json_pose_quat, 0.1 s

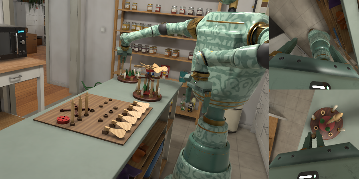R 313 -756 164, -10 -40 -91, -97 23 0, 15. L 298 163 160, -1 0 -100, 0 -100 0, 110. Base. Camera 945 908 504, -40 -87 -30, -92 39 10
{"right": {"position": [0.313, -0.756, 0.164], "rotation": [0.166, 0.605, -0.768, 0.130], "gripper": 0.015}, "left": {"position": [0.298, 0.163, 0.160], "rotation": [0.001, -1.000, 0.000, 0.004], "gripper": 0.110}, "base": [0.000, 0.000, 0.000]}

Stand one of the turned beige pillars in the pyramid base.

{"right": {"position": [0.303, -0.778, 0.147], "rotation": [0.170, 0.579, -0.787, 0.127], "gripper": 0.013}}
